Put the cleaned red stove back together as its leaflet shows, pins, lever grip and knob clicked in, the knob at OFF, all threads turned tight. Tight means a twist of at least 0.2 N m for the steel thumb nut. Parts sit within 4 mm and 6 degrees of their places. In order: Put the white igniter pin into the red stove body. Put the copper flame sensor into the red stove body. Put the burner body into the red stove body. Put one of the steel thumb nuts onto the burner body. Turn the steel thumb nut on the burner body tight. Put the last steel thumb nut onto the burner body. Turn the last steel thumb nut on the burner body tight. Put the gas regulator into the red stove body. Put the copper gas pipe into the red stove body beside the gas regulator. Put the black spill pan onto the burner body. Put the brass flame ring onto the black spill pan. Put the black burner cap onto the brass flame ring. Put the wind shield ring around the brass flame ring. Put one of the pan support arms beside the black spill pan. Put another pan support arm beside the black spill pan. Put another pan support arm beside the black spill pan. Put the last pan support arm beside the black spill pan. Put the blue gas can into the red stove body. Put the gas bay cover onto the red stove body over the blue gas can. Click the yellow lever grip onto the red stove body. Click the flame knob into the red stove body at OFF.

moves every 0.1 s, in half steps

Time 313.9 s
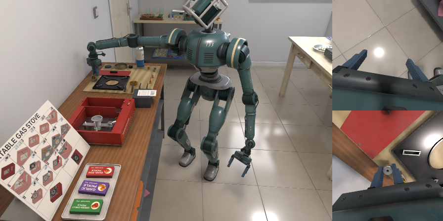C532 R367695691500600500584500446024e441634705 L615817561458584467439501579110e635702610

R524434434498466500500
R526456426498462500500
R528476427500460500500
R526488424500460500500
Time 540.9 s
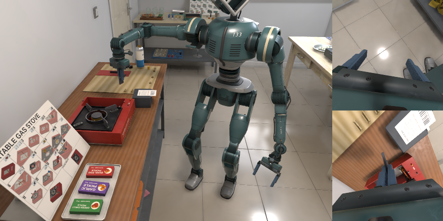C532 R432660592500600499587500451004e467605660 L641789515458584466439501579110e661675566

B540494500
B551492500
B558491500
B563490499
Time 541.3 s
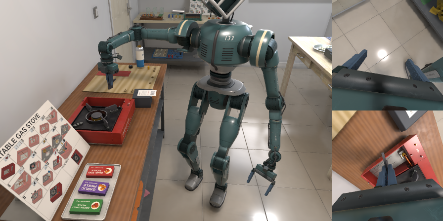C532 R420660577500600500587500451004e454605645 L628789501458584466439501579110e648675551

B563490499
B560491500
B552492500
B543493500
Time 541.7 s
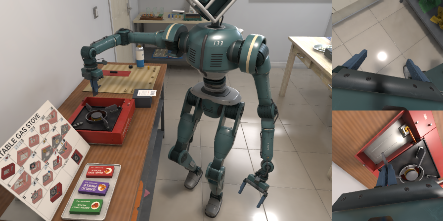C532 R401661556500600500587500451004e437605626 L610790479458585467439501579110e631675531

B531495500
B518497500
hold
hold
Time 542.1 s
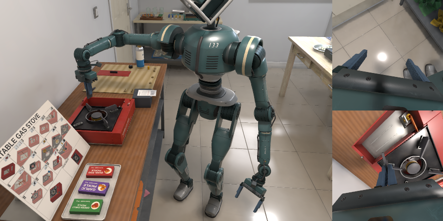C532 R397661551500600500587500451004e431605619 L605790474458585467439501579110e625675524

hold
hold
hold
hold
L500500500
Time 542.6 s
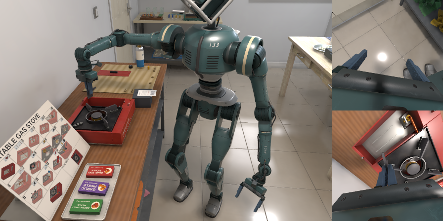C532 R397661551500600500587500451004e431605619 L605790475458584467439501579110e625675525

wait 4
R502500500
hold
hold
hold
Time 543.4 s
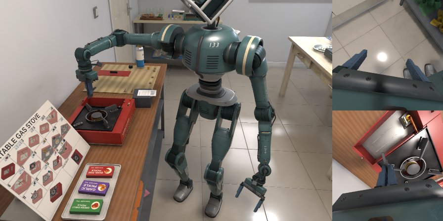C532 R397661551500600500587500451004e431605619 L605790475458584467439501579110e625675525

R495500470500508500500
R489502436500516500500
R485506410500520500500
R484508404500522500500
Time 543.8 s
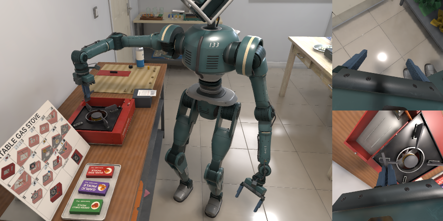C532 R395661540501600500582499443004e428608609 L605790475458584467439501579110e625675525

R485512402500524502500
R485516402500524502500
R485524402500524502500
R485528408500522502500
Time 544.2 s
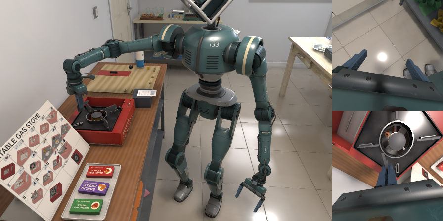C532 R393664522501600500573500431004e426612587 L605790475458584467439501579110e625675525

R488538431500516502500e509506420
R492544457500510502500e510510449
R496530483500506500500
R499512496
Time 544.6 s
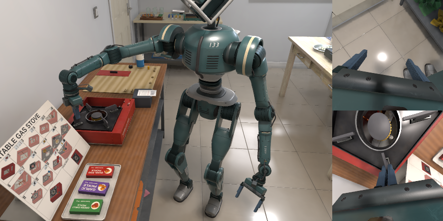C532 R391673509500600500565500424004e429615574 L605790475458584467439501579110e625675525

hold
R500500500
hold
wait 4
R500504500491500512500
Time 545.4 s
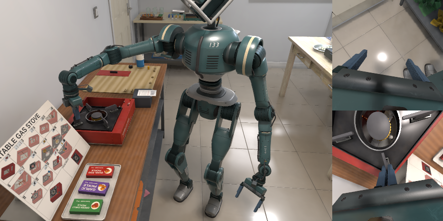C532 R391673509500600500565500424004e429615574 L605790475458584467439501579110e625675525

R500506500483500520500
R500508500486500515500
R500506500
R500506498
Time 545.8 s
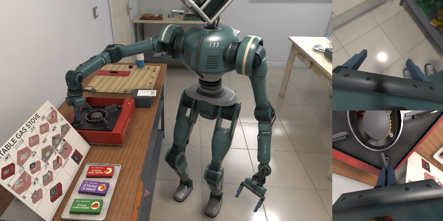C532 R391674509490599492564500424004e427616582 L605790475458584467439501579110e625675525

R500504502
hold
R499504506
R501502502500500498500
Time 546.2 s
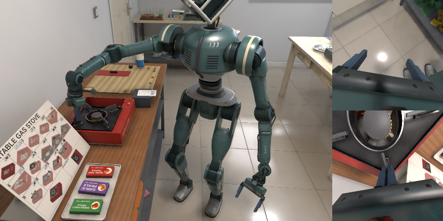C532 R391675509491599492564500424004e427616582 L605790475458584467439501579110e625675525

R501500502503500495500
R500502498509500490500
R497504497512500486500
R497512495511500488500
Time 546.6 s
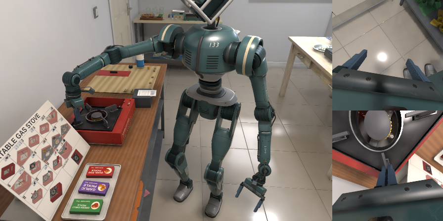C532 R391676509496600496564499424004e428616577 L605790475458584467439501579110e625675525

R499518498
R500514500
hold
hold
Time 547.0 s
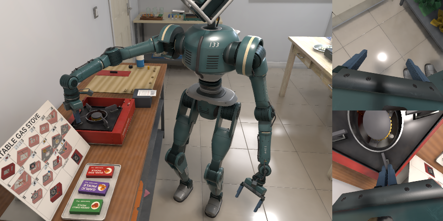C532 R391678509500600499564500424004e429617574 L605790475458584467439501579110e625675525

R500502500500500500517
hold
hold
hold
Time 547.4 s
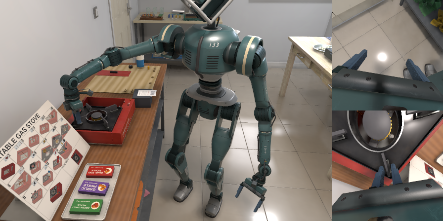C532 R390678509500600499564500424020e429617574 L605790475458584467439501579110e625675525

hold
hold
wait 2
R500472500
R501444504500500498500
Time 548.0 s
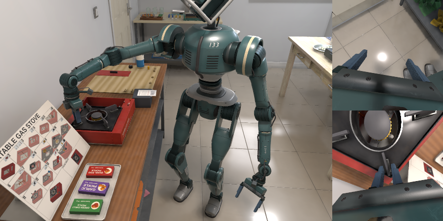C532 R390674509500600499564499424021e429616574 L605790475458584467439501579110e625675525

R505436522503500497500
R513452548508498494500
R520476577513498489500
R527494599516496483540e491490570
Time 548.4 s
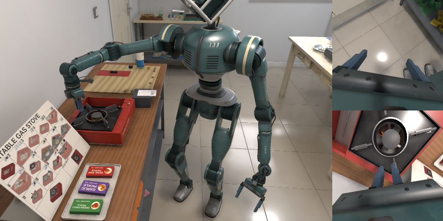C532 R394666521506600506565501424022e427613582 L605790475458584467439501579110e625675525

R529504610517496481540e495490579
R528506612516496483540
R530508612518496484540
R530506612518496484540
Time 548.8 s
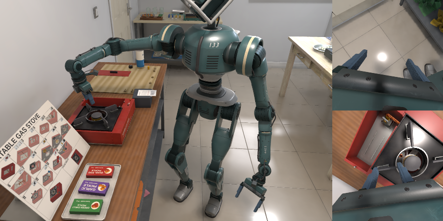C532 R399667542515597517568502426053e427611599 L605790475458584467439501579110e625675525

R529506610518498484540
R529508610518498486536
R529508610518496486500
R529506610518496486500
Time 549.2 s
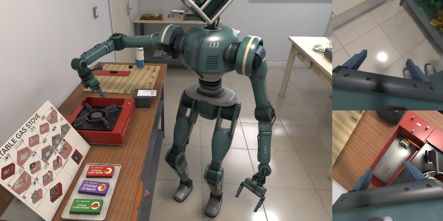C532 R405669568526592531570505429094e429609614 L605790475458584467439501579110e625675525

R528506612518496484500
R528506612519498482500
R529506610519498480500
R529504608517496480500
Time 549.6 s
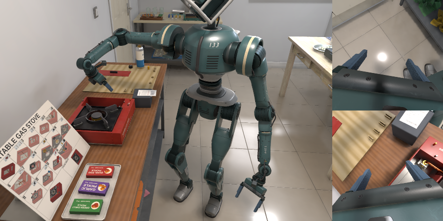C532 R411670591536583543572505431098e434605625 L605790475458584467439501579110e625675525

R529504610517496481500
R527504609518498484500
R527504609518498484500
R527504609518496484500
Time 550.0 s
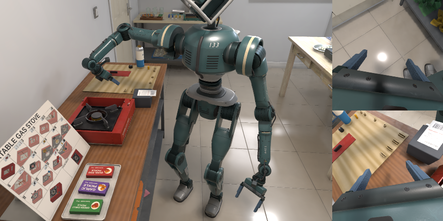C532 R417671614545571554574504433098e439600634 L605790475458584467439501579110e625675525

R527504609518496484500e523480532
R527504609516496483500e522484528
R525504607516496483500
R527504609518496484500
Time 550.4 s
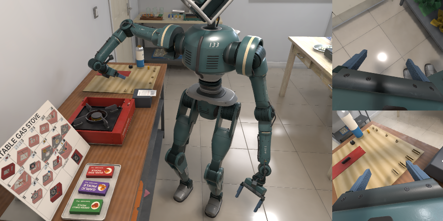C532 R423672638551558564577503436098e443596640 L605790475458584466439501579110e625675525

R527502608518496484500
R525502607518496486500
R522502594515496487500
R516502576513498489500
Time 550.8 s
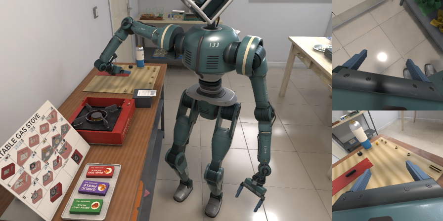C532 R428673659554545571579503438098e445593641 L605790475458584467439501579110e625675525

R510502544
hold
hold
hold
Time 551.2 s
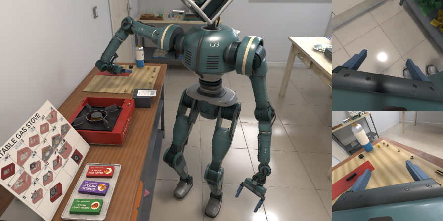C532 R429673662555542572579503438098e445592641 L605790475458584467439501579110e625675525

hold
hold
B497499500
B489495500
B478489500
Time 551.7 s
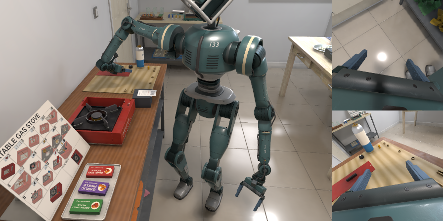C532 R429673665555542572579503438098e445592643 L606790478458585467439501579110e626675526

B466484500
B456479500
B449475500
B444472500
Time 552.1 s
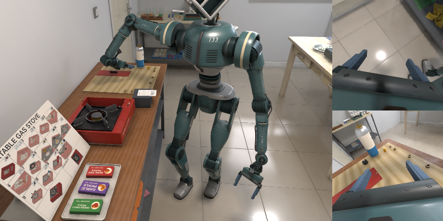C532 R431673686555543572579503438098e447592662 L608790499458584467439501579110e628675545

B441471500
B441471500
B443472500
B448475500
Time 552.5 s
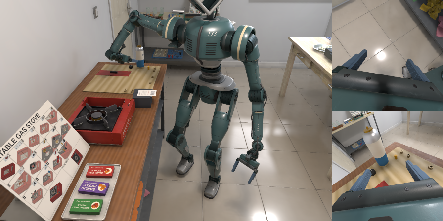C532 R434673714555543572579503438098e450592689 L611790526458584466439501579110e631675573

B454478500
B463482500
B474487500
B486493500
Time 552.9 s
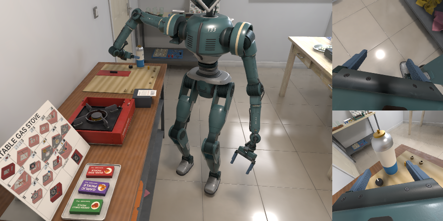C532 R436673730555543572579503438098e452592707 L613789542458584466439501579110e633675591

hold
hold
hold
hold
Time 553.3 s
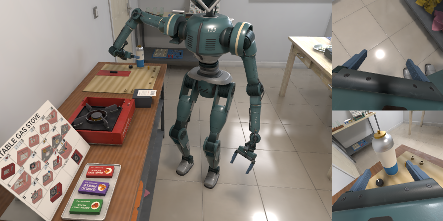C532 R436673729555543572579503438098e452592708 L613790542458584467439501579110e633675592

hold
hold
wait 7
R499500498
hold
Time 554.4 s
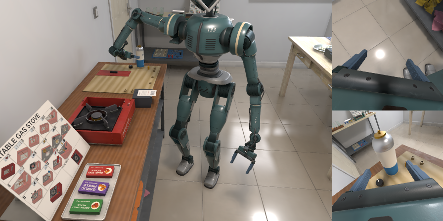C532 R436673730555543572579503438098e452592708 L613790542458584467439501579110e633675592

hold
hold
R502502500511498490500
R502502499521496480500
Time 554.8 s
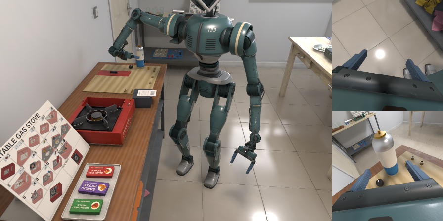C532 R436673729555542572579503438098e451594707 L613790542458584467439501579110e633675592

R501504496527496474500
R501502496527496476500
R503502497516498485500
hold
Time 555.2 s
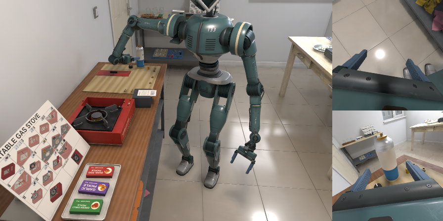C532 R436674728558518579581500441098e446602701 L613790542458584467439501579110e633675592

hold
hold
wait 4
R515504522
R530510544
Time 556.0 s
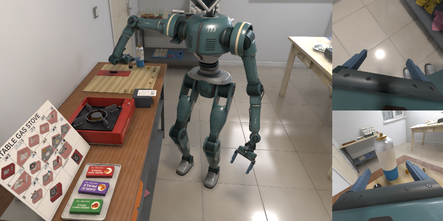C532 R438674730558518579581500441098e446602701 L613790542458584467439501579110e633675592

R540512557500500498500
R540512555
R534510545
R524506535
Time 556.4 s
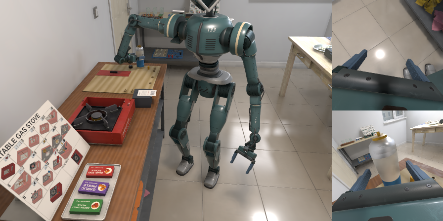C532 R446676741558517579581499441098e447600703 L613790542458584467439501579110e633675592

R512504517
hold
R500500500
R500500500500500500460
